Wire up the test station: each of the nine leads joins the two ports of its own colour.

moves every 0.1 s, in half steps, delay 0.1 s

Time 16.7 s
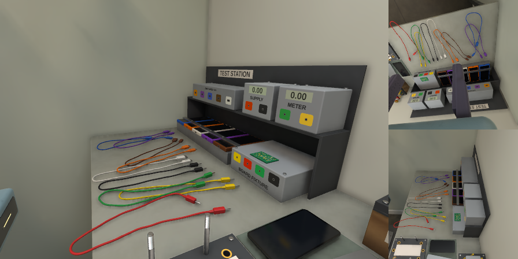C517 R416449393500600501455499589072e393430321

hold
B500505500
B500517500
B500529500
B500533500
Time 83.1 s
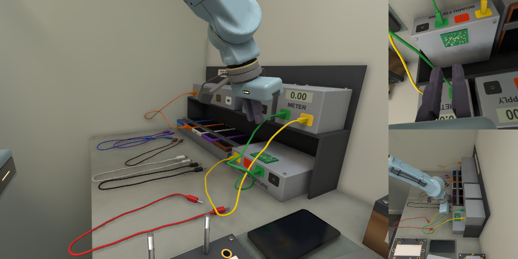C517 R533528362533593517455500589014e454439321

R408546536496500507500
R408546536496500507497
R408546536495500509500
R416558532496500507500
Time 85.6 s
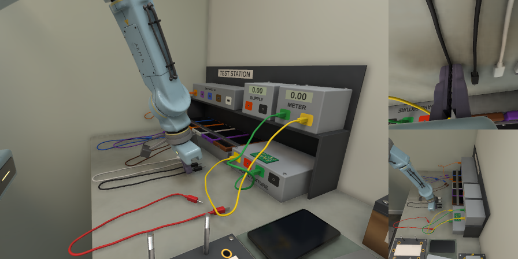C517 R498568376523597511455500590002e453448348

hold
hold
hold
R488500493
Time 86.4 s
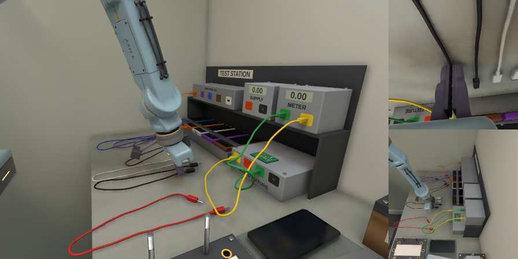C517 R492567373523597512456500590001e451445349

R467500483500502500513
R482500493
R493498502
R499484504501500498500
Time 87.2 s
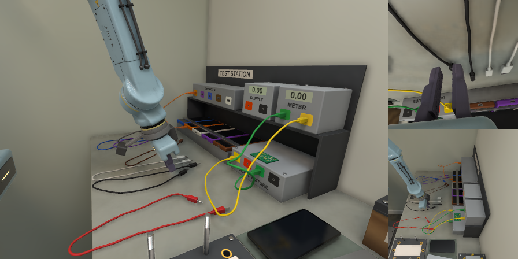C517 R487562371531594515456500590015e443439351

R508488506506500489500
R504494501502500494500
R502498501
R502500501501500498500
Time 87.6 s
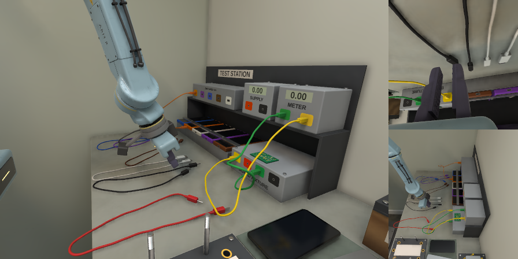C517 R488559372537591518456500590015e440438354

R500500500
hold
R500500500
R503500500500498500500
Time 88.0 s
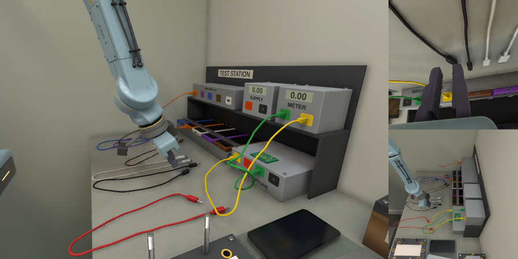C517 R488559372538591519456500590015e440438354

R504502501500492500500
R505504504500486500503
R508508506500478500500
R511508506500472500500
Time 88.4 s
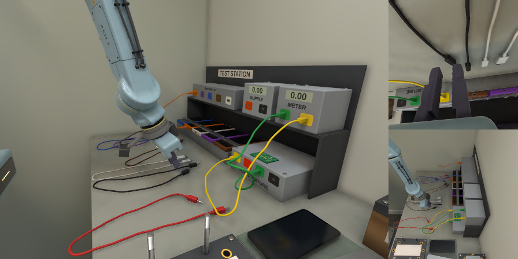C517 R489560373537591521449500586018e441438352

R512508505500472500500
R512510505500474500500
R511510506500474500500e529512472
R511510506502478501500e526514475
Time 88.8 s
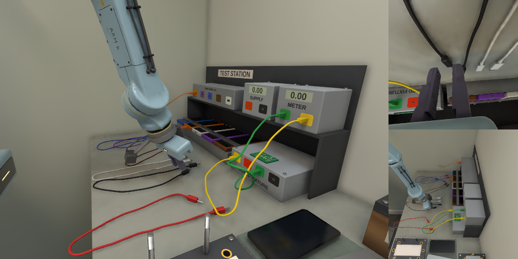C517 R492562374532591528433500574018e448440346

R508514506502484501500e522516482
R506520508500490500500e521520494
R506520508e515518504
R506518505500498500482e509516508
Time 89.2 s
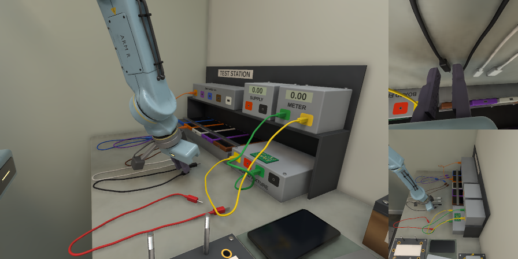C517 R494565376528591531425500566018e453444342

R506510502e506510505
Re503502500
R501500498
hold
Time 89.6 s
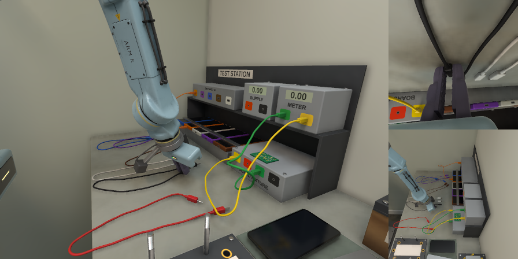C517 R495567376528591532425500566010e454446343

hold
hold
hold
hold
R495482493500502500500
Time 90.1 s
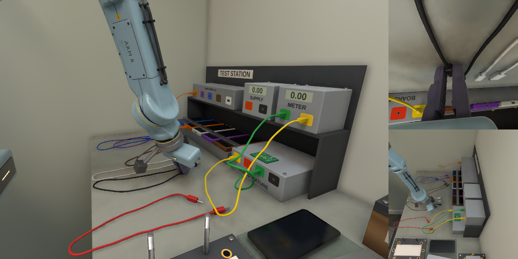C517 R495567376528591531425500566009e454446343

R490460484500504500500
R493434471500508500500
R504424457500512500500
R533432444500518500500
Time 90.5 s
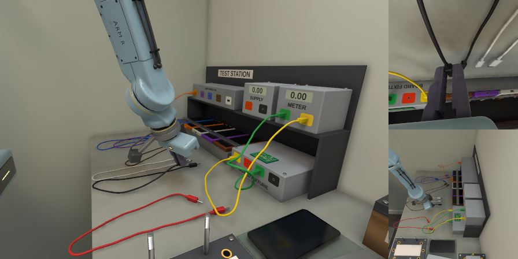C517 R494557371530591530428500569009e450439338

R558448436500524500500
R577468431502526501500
R583482431502524501500
R584498432500522500500
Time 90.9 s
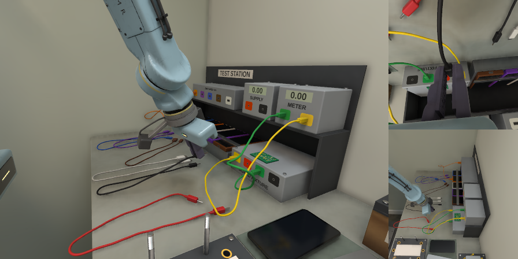C517 R506547357534591525441500581009e450434320

R584510439498522499500
R590518457500518500500
R593522481500512500500
R587528504500508500500
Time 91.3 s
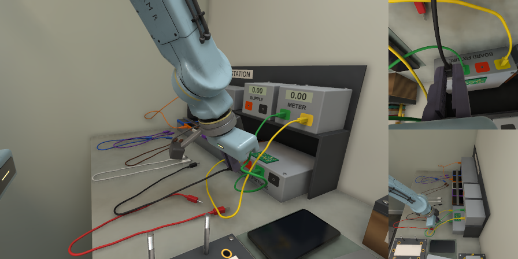C517 R525549346537591520453500589009e458441309

R566532523
R538532521
R512528510
R502518501
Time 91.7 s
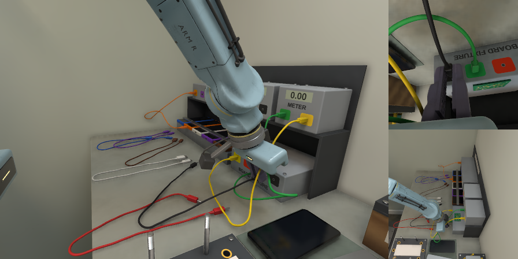C517 R537556349537591519456500590009e467453309

R500510500
hold
R499500502
hold
hold
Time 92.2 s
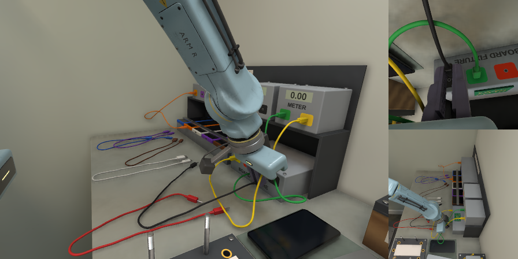C517 R537558349537591519456500590009e467455310

hold
R503498497
R505498494
R508498491
R509498492
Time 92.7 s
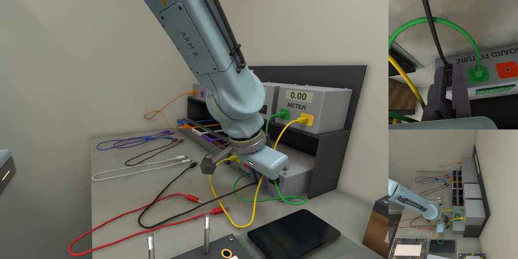C517 R538558348537591519456500590009e468455310

R508498496
R507500501
R509500505
R509500505
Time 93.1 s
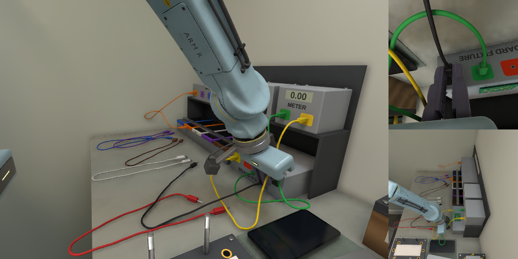C517 R540557347537591519456500590009e468456308

R509500505
R509500505
R511500506
R511500506
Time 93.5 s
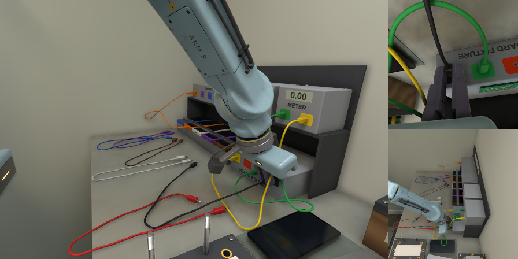C517 R542557348537591519456500590009e469458308

R511500506500500497500
R511500506
R512500507
R516500508
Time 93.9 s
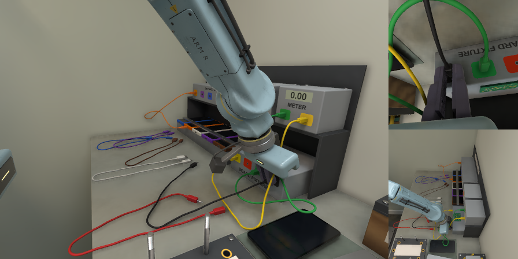C517 R543557349538591518456500590009e469458309

R518500510
hold
hold
R509500505
R500500500
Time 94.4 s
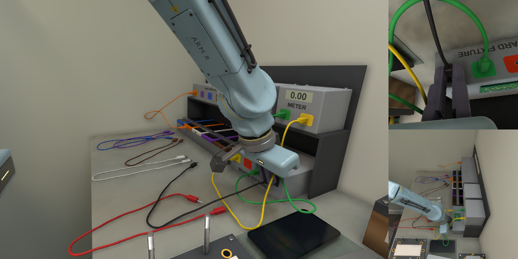C517 R543557349537591518456500590009e470459309

R497500500
R497500500
hold
hold
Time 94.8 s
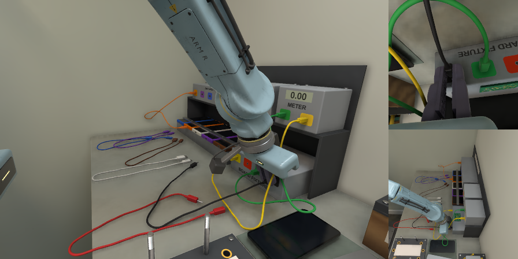C517 R543557349538590519456500590009e469458310

R497500500502498501510
R497500500502500501508
hold
hold
hold
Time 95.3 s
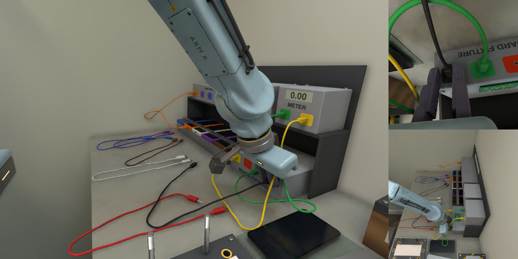C517 R542557349538590519456500590017e469458309

R499498502
R493488502
R486472499
R466460488
R439454476
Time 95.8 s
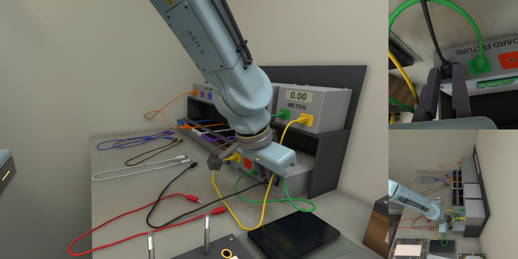C517 R541555349538590519456500590017e468455309

R419462482500496500500
R410478506499488502500
R414496535499480502500
R422508563500476500500
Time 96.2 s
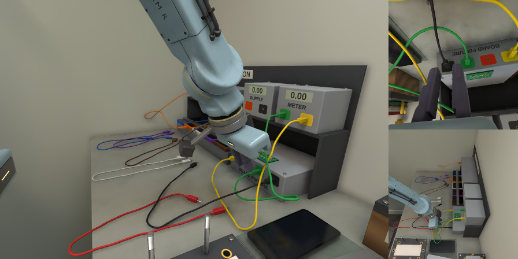C517 R525547347537591520452500588017e458442308

R433516582500472500500
R439518587500472500500
R439518587500472500500
R439518587500472500500
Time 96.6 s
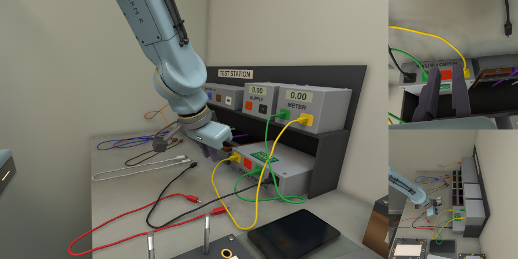C517 R510550362533590527436500577017e454438318

R447524580499472502500
R458532569500472500500
R476534551500478500500
R496530527500488500500
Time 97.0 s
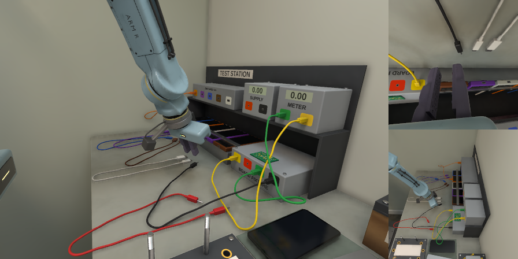C517 R498555380526591533422500562017e454441330

R505520509500494500500
R506510502
R502504501
hold
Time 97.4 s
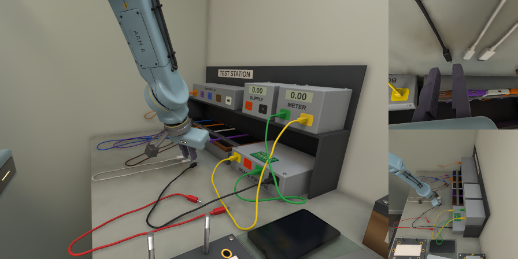C517 R498559383524591534418501557017e457445332

R500500500
hold
hold
R505512504
R509524508
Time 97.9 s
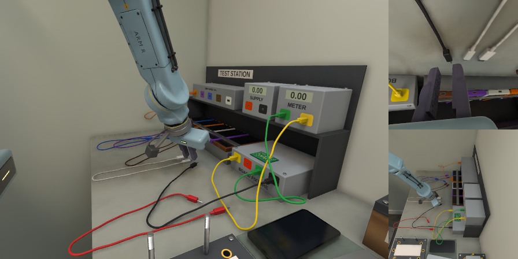C517 R498560383524591534418501557017e457445332

R510530510500502500500
R508524506
R505520507
R506518505
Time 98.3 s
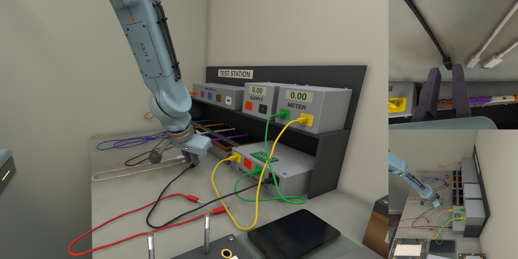C517 R500564385525591534418501558017e459449336

R505510504
R500502503
hold
R500500500500500500483
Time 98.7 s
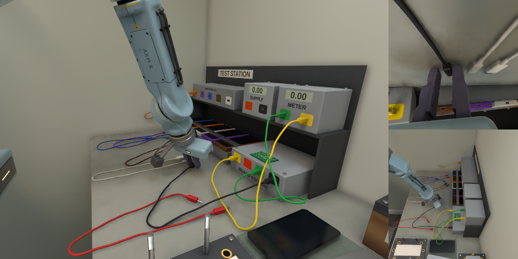C517 R501567386525591534418501558017e460451338

hold
R500500500
hold
hold
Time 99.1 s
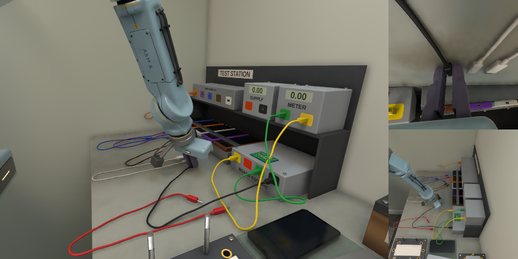C517 R501567386525591534418501558009e460451338

hold
hold
hold
R495482493502502501500
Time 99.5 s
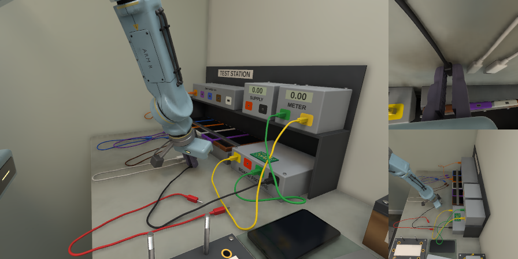C517 R501567386525591534418501558009e460451338

R491460485500504500500
R499432476500510500500
R512418476500516500500
R541414482500522500500e483464442
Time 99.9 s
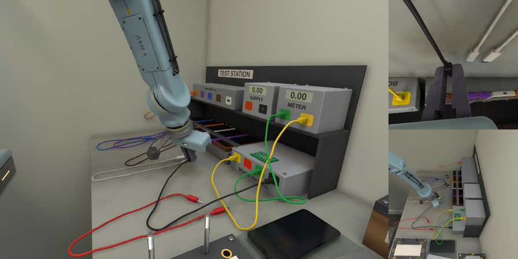C517 R500559383526591534421500561009e457445334

R565422494500526500500
R582430498500530500500
R584434499500530500500
R585434500500528500500
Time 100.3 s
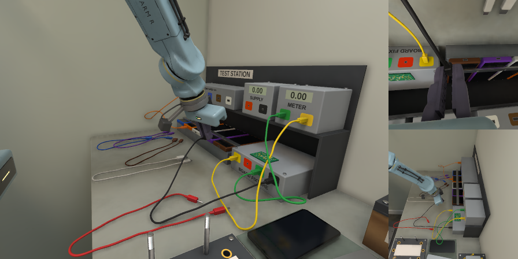C517 R512542381532591528434500575009e455440324

R587436502500528500500
R580446504498524499500
R572456507498520499500
R555474509500512500500
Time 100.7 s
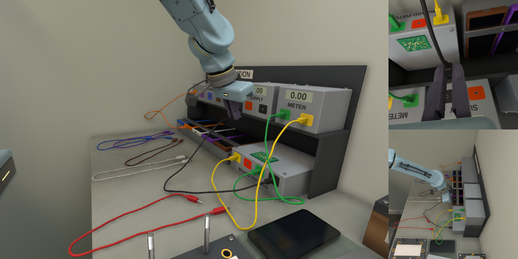C517 R530528381537591521450500587009e457442325

R534490510
R516500508
R509500505
hold
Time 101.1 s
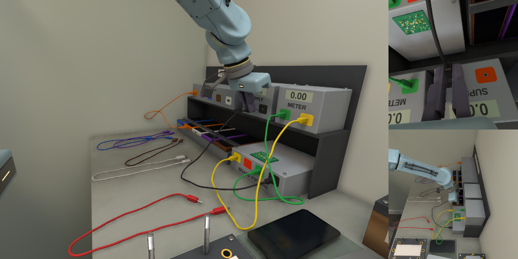C517 R538525383538591519455500589009e459446328

R500500500500502500500
R500500500
hold
hold
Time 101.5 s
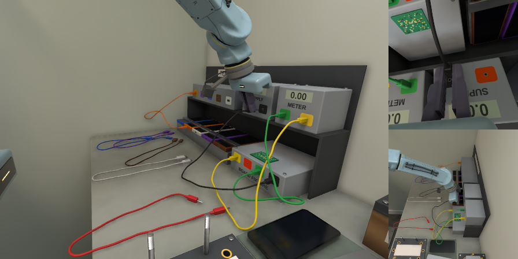C517 R539525383538591519455500590009e460447328

R503498497
R507498495
R509496492
R509498495
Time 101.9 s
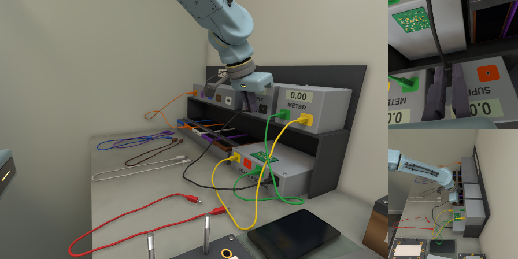C517 R540524382538591519455500589009e460447328

R508498499
R509500502
R507500504
R509500505
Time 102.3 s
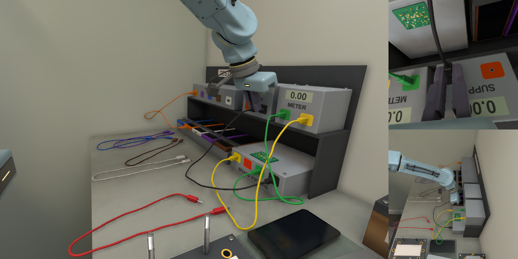C517 R541524382538591519455500589009e461448328

R509500505
R509500505
R509500505
R511500506
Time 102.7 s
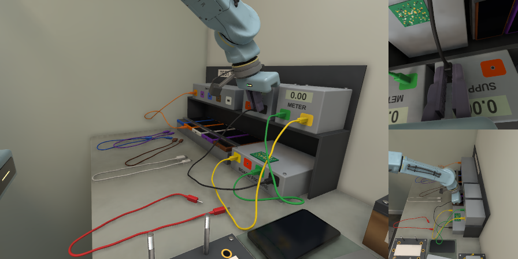C517 R543524383538591519455500590009e462450328

R511500506500498497500
R511502506
R511500506501500498500
R515500507
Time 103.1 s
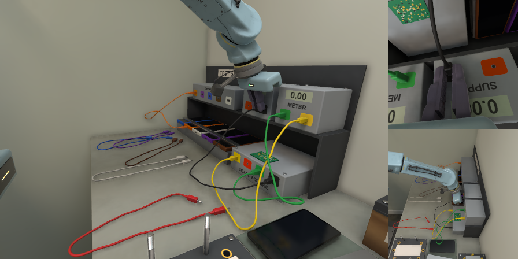C517 R544524383538591518455501589009e463451329

R516502508
hold
hold
R507502504
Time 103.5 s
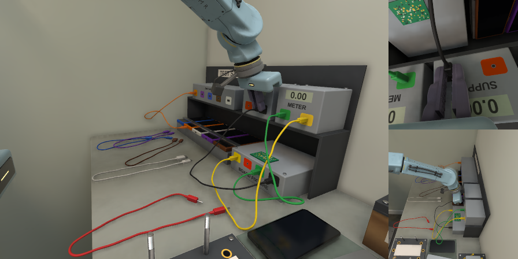C517 R544524383537591518456500590009e463452330

R500502500
R498502499
hold
hold
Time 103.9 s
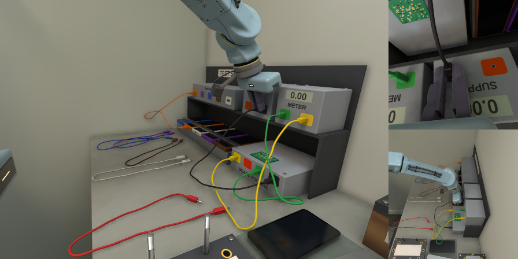C517 R544524383539590519455500589009e462450329

R498500499499500502510
R498500499499500502508
hold
hold
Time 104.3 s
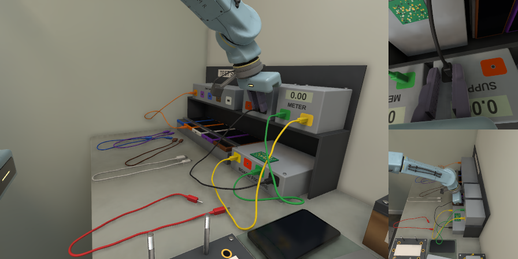C517 R544524383538591519455500589017e462450329

R497500500
R497500503
R493488502
R486472499
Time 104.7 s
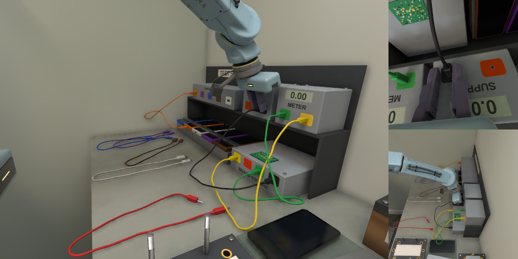C517 R544524383538591519455500589017e462450329

R464476496
R435506501500498500500
R416534508500496500500
R413550511e471470507
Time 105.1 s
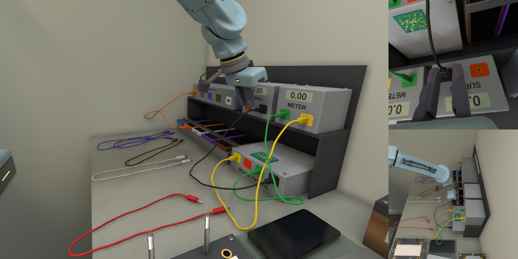C517 R533523384538590519454501589017e457443328

R413558514500498500500e475476518
R415562513500496500500e472480531
R413560514
R415560513499498502500
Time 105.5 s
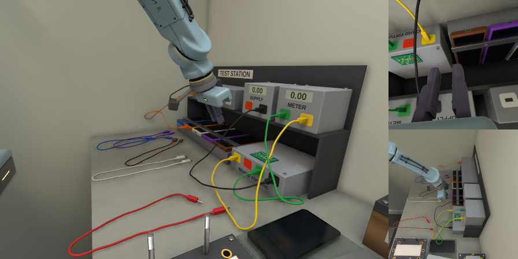C517 R515535386538590520452501588017e451437332

R415560513499498502500
R417562512500496500500
R426564511
R446562512
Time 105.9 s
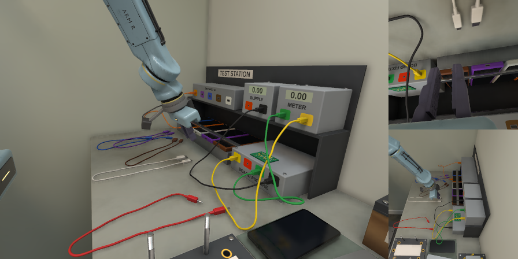C517 R497548389537590521450500587017e442436348

R468554510499498502500
R494536508
R506522502
R506512502
